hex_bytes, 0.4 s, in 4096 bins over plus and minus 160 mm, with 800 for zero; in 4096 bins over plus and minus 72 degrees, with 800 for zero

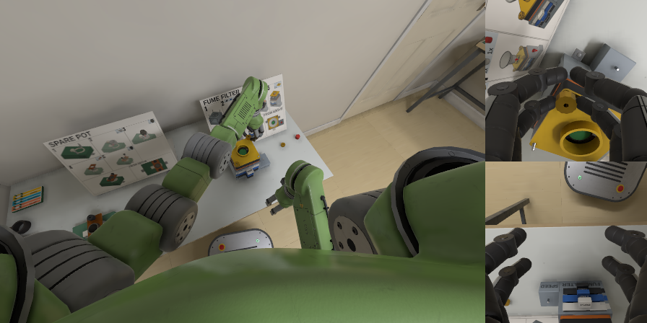R 153 677 166, 0 100 0, -91 0 -41, 79, tips 18 -48 147, 18 47 146, -18 48 147, -18 -48 147. L 38 695 490, -1 100 0, 78 0 -62, 1, tips 19 11 143, 18 -7 142, -18 -17 146, -18 18 146. Base. Camera 856, 0 89 45, 100 0 0

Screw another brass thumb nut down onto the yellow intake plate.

8008008008008008005E78008008008008008008008008008008008007F484A8047FB8099FDFFF8007997DB8008987BF8008987C38007727C1800800800
